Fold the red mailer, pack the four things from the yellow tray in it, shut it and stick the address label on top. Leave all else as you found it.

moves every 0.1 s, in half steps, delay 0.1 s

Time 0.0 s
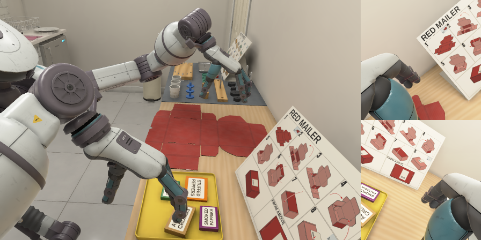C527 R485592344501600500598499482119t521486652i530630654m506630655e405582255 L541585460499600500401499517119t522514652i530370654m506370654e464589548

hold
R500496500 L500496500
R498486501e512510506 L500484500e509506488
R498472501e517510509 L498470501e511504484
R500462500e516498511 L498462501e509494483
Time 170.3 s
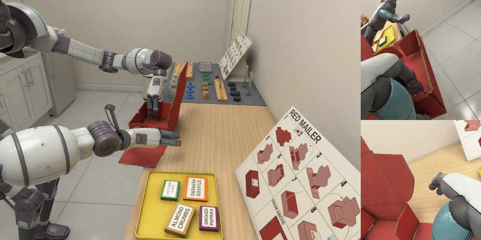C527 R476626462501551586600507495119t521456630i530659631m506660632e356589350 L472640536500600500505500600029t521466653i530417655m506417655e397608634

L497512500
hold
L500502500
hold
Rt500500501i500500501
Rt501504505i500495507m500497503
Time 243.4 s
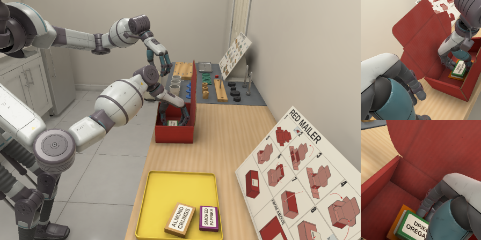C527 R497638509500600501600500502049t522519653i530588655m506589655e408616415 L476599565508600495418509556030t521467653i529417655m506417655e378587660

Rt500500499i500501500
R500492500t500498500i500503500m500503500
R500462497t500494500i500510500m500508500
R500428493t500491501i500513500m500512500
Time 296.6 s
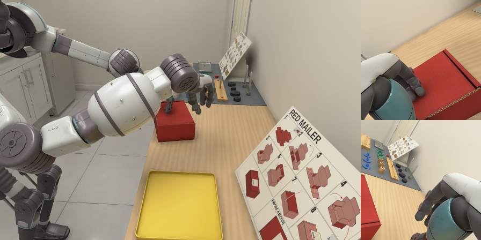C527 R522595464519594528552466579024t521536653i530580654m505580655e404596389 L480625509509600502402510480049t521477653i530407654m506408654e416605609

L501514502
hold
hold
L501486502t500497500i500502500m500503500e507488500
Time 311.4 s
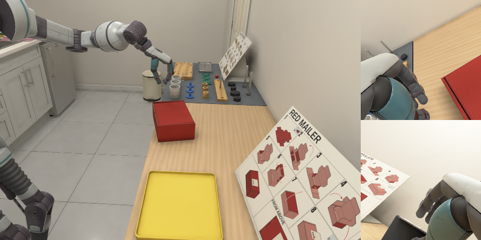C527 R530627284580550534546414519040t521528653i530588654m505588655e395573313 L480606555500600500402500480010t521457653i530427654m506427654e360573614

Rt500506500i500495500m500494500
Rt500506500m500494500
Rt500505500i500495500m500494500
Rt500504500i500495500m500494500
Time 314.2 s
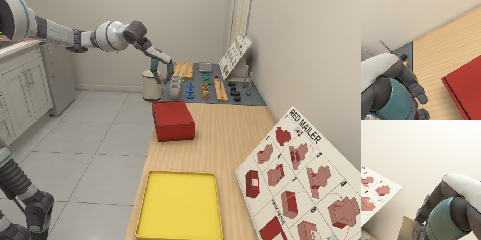C527 R530607284580550533546413519000t522548653i530564653m506563654e384560301 L480606555500600500402500480010t521457653i530427654m506427654e360573614

R482470582e436474459
R477488611502498496500e440490468
R474494623e449498476
R473502629502498496500e458506484
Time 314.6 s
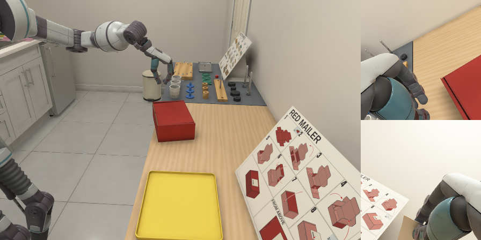C527 R526601303581549534545413519000t522548653i529564653m506563654e372553292 L480606554500600500402500480010t521457653i530427654m506427654e360573614

R476502629502498496500
R476502629502498496500
R475504628502498496500
R475504628502498496500e490524503
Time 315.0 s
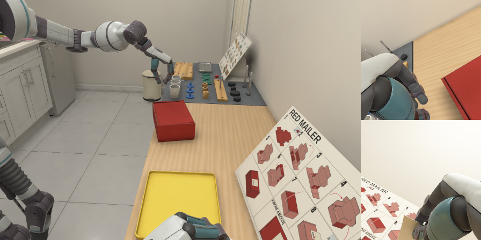C527 R520601331582547534543412518000t522548653i529564653m506563654e364556290 L480606554500600500402500480010t521457653i530427654m506427654e360573614

R475502628502498496500e498526507
R476500629502498496500e500532510 L500500500
R475504628502498496500e505538514
R475504628502500496500e511540517
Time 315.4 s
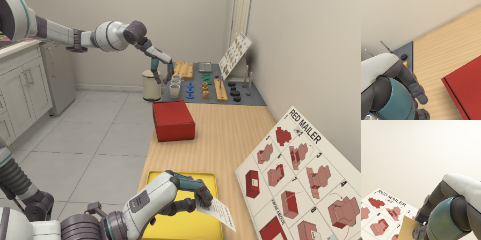C527 R515601359583544535541410517000t522548653i529564653m506563654e362562291 L480606554500600500402500480010t521457653i530427654m506427654e360573614

R475502628502500496500e516542521
R475500628502498496500e522544526
R473504629502498496500e528546529
R475502628502498496500e533546533
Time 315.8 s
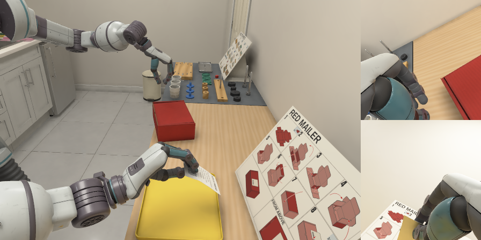C527 R509601387584541536538409516000t522548653i529564653m506563654e366571296 L480606554500600500402500480010t521457653i530427654m506427654e360573614

R475502628502498496500e538548539
R476500629e540548545
R475502628500500497500e543548550
R475502628502500496500e545550556
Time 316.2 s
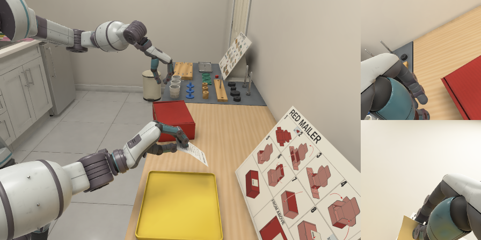C527 R503601415584539537536408515000t522548653i529564653m506563654e373582304 L480606554500600500402500480010t521457653i530427654m506427654e361573614

R473504629e546552563
R475500628500500497500e547552567
R475502628500498497500e546552573
R473504629502498496500e545552579
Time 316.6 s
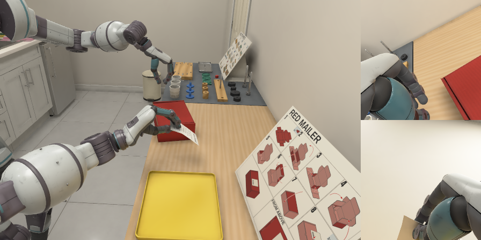C527 R498602443585537537534407514000t522548653i529564653m506563654e383593318 L480606554500600500402500480010t521457653i530427654m506427654e361573614

R475500628e544548587
R475502628500500497500e541548592
R472502628502500496500e537546598
R472502628502498496500e534544600
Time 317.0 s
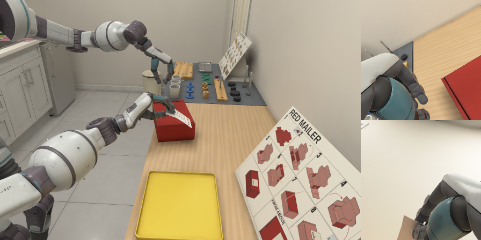C527 R492602471586534538531406514000t522548653i529564653m506563654e393604336 L480606554500600500402500480010t521457653i530427654m506427654e361573614

R475500628e532540604
R473502629500500497500e528536609
R474502618502500496500t501515495i500491497e522530604
R483500573
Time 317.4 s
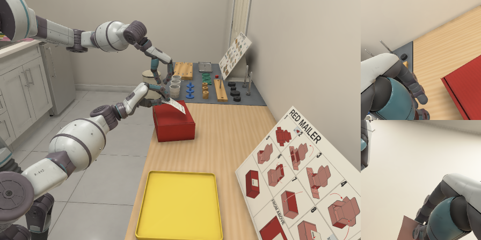C527 R486602499587532538529405513000t522548653i529564653m506563654e400613360 L480606554500600500402500480010t521457653i530427654m506427654e361573614

R494500525
hold
hold
hold
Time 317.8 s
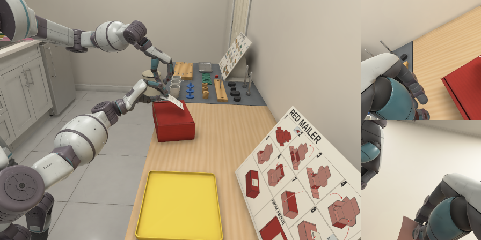C527 R485602505587531539528405512000t522548653i530564654m506563654e401615368 L480606554500600500402500480010t521457653i530427654m506427654e360573614

hold
hold
R500502500
R500502500
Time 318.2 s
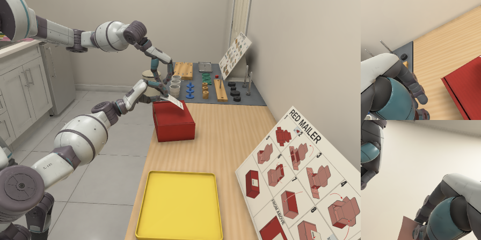C527 R485602505587531539528405512000t522548653i530564654m506563654e401615368 L480606555500600500402500480010t521457653i530427654m506427654e360573614

hold
hold
hold
R500508500499498498500 L516504475499500508500e541538471
R501516502500496497500 L534506449498500517500e580562446
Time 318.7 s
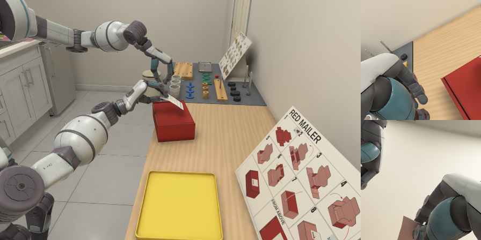C527 R485602505587531539528405512000t522548653i530564654m506563654e401615368 L480606554500600500402500480010t521457653i530427654m506427654e360573614

R504522499503496498500 L544508433497500520500e597558439
R504524499503496498500 L550508427496500521500e603546431
R501528502502494496500 L552510417494502525500e615542417
R501526502500494497500 L558506408495502526500
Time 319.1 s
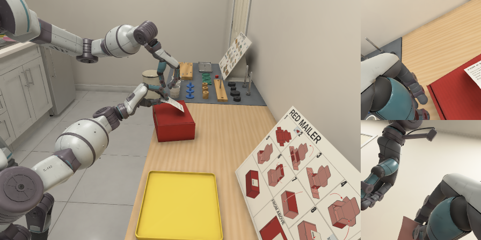C527 R485607506586529542526404512000t522548653i530564654m506563654e401616368 L488608542486599497403486480010t521457653i530427654m506427654e380585601

R500530500500494500500 L562510400495502529500
R500530500498496504500 L557514403495500526500
R499530498493498510500 L534522423498500517500
R496524501492500516500 L511532441
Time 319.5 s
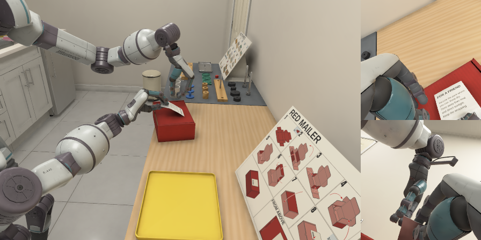C527 R485613506585529545525404513000t522548653i530564654m506563654e400616367 L500610521466594492408465482010t521457653i530427654m506427654e405591579

R494514502491500517500 L496540455
R494510502491500514500 L494542466
R500504500494500509500 L498540481
L501534494
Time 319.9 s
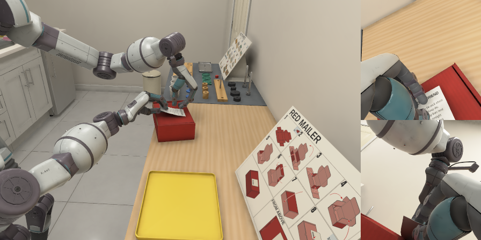C527 R484617506581541542536409519000t522548653i530564654m506563654e399616366 L501618510463593493409462482010t521457653i530427654m506427654e408595572

L501528502
L500524503
L497518500i500497502m500499501
R498502501 Li500495502
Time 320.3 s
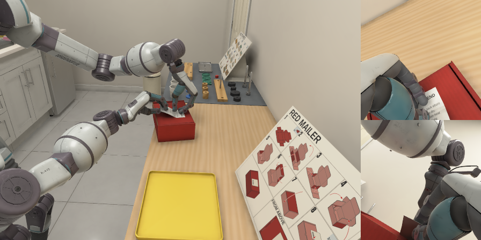C527 R485618506580542542537409520000t522548653i530564654m506562653e400616366 L501623510464593492409463482007t521457653i530431653m506429653e407597571

Li500494503m500496503
Li501492503
Rt501509497i500494498m500498499 L496516501i501491503m500495503
R503496500t500502500i500499500m500499500 L496520501i501489503m500494503
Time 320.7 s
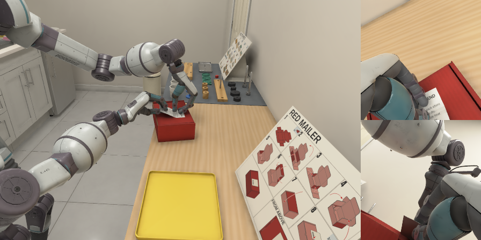C527 R484618506580542542538409520000t522547653i530564654m506562653e399616366 L501623510464593492409464482006t521457653i530432653m506430653e407597571

R503494500t500499500i500501500m500501500 L497522500i501488503m499493503
R503494500 Li500487503
R502496499t500500499i500501500m500502500 Li500486504m499492504
R502494499t500500499i500502500m500502500 Li501485504m499491504
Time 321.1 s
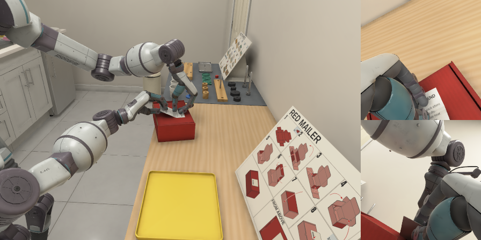C527 R485617506580542542537409520000t522545654i530565654m506562653e400616366 L501623510465593493409464482006t521457653i530432653m506430653e407597571

R500494500t500497499i500504500m500505500 Li501484505m499490505
Rt499494499i500508500m500510500 Li501483505m499489505
Rt499495499i500508501m500510501 Li501482505
R497498500 Li501481504m499489505
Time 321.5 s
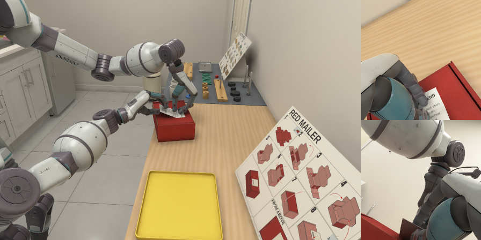C527 R484617506580542542537409520012t522539654i530571654m506570653e400616366 L501623509465593492409464482007t521457653i530431653m506429653e407597571

R496498498t499500499m500503501 Li501480504m499488505
R493498498t499502499e501496492
R490498497t499503499 Li501479505m499487505
R490498497t500504499 Li501479505
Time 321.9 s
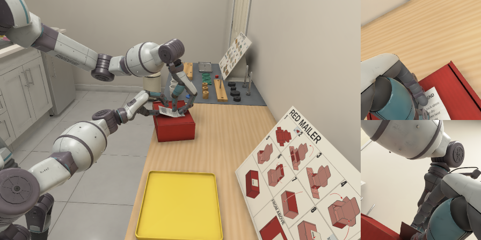C527 R484616506580542542537409520019t521535653i530575655m506574654e400615366 L501623509465593492409464482007t521457653i530430653m506429653e407597571

R490498497t500505499m500501500 Li501478505m499486505
R490498497t501506499 Li501477505
R490498497t501506499 Li501477505m500486506
R490498500t501506499 Li501476505m500485506
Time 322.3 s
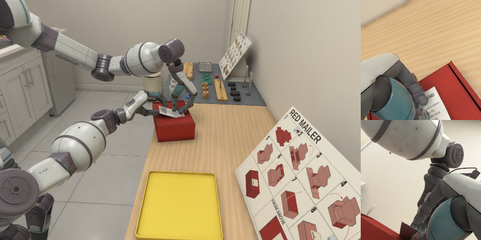C527 R483617506580542542537409520018t520537653i530575655m506575654e400615365 L501623509464593492409464482008t521457653i530430654m506429654e407597571

R490498500t501506499 Li501475505
R490498500
R492498499t502506498 L501526502i501475504m499485505
R492498499t503506498 Li501474504
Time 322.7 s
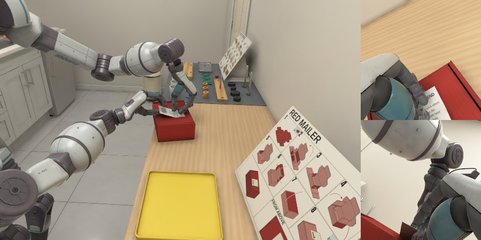C527 R482617506580542542537409520016t520539654i530575655m506575654e399616365 L501622509464593492409464482008t521457653i530429654m506428654e407597571

R492498499
R490496500
R490496500 Li501474504m500484505
Rt503505499 Li501473504
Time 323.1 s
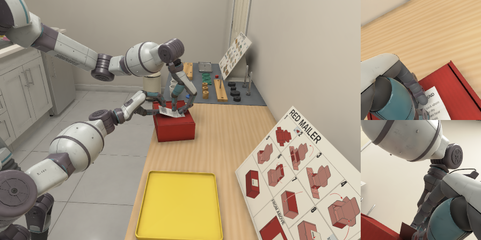C527 R481616505580542542537409520015t520540653i530575655m506575654e399616365 L501622509464593492409464482009t521457653i530429654m506428654e407597571

hold
Rt504504499 Li501473505
hold
R496500501 Lm499485505
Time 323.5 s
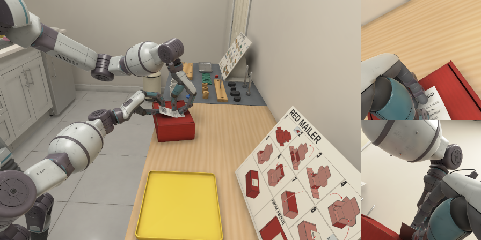C527 R480616505580542542537409520014t521541653i530575655m506575654e399616364 L500622509464593492409464482010t521457653i530427654m506426655e407597571

R489500499
R483500498 Li501473504
R475498497t503504498 Lm499486505
R468496492t502502499
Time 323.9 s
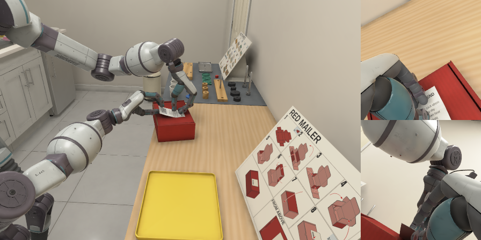C527 R478616505580542542537409520013t523542653i530575655m506575654e398616364 L501622509465593492409464482011t521457653i530427655m506425655e407597571

R474498482500498503500t498498501 Lm499488504
R483492468500496503500
R499482436498492504500e496464422
R512472407496488505500e497440391 Lm499491504
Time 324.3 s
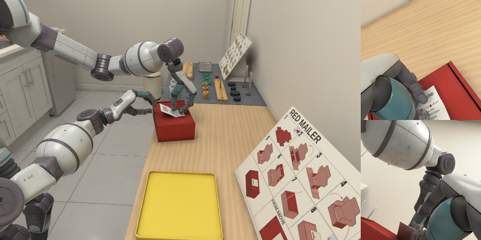C527 R471614499579543544538410521014t522541653i530575655m506575654e395616358 L501622509465593492408464482012t521457653i530426655m506424655e407597571

R519466390496486508500e489424377
R521466383496484508500e479416375 Lm499492503
R523464382496484508500e472412378 Li502476503
R520470401498486507500e470426402 Lm500492503
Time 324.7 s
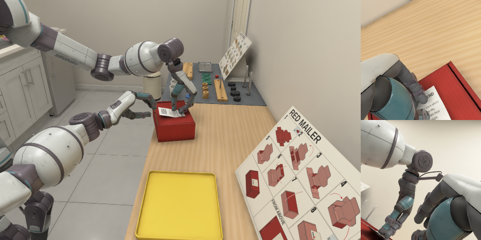C527 R473606475572548550539412528014t522541653i530575655m506575654e392601333 L501622509465593492408464482012t521457653i530426655m505424655e407597572

R514484449 Lm500493503
R509498488 Li502476504
R508506504498500501500 Lm500493503
Lm499494503
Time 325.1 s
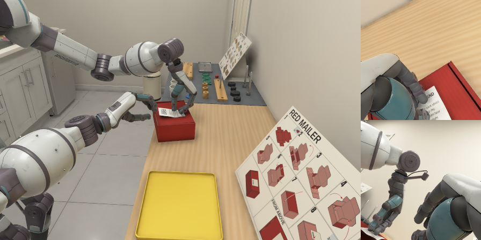C527 R474603465568550553539413530014t522541653i530575655m506575654e388592320 L501622509465593492408464482012t521457653i530426654m506425655e407597572

Li501476504
hold
Li501477504m500494503
R508504501 Lm500495503
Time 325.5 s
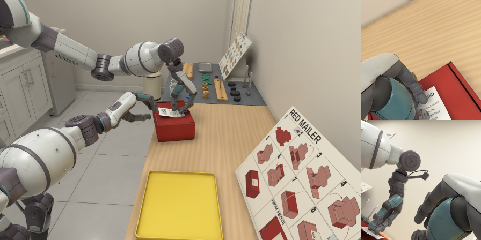C527 R475603465568550553539413531014t522541653i530575655m506575654e388591320 L501622509465593492408464482011t521457653i530426655m506425655e407597572

R511506501
hold
Lm500495502
R506504501
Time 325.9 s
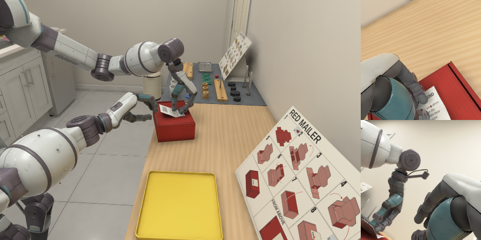C527 R475603465568550553539413531014t522541653i530575655m506575654e389591320 L501622509465593492408464482011t521457653i530427655m506426655e407597572

hold
L500524503t500498500i500491503m500501501
L500506503t500495500i500502501m500506500
L497490502501500502500i500505500m500507499
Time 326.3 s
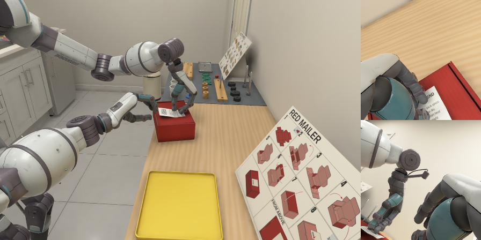C527 R475603465568550553539413531014t522541653i530575655m506575654e388591320 L501622509465593492408464482010t521456653i530426655m506426656e407597572

L487488500503500488500t500495500i500508499m500508498
L476490498506500475500t500496500i500508499m500505499
L465500497507500470500t500498500i500504500m500501500
L466504498507498467500t501497499i500503499m500501500
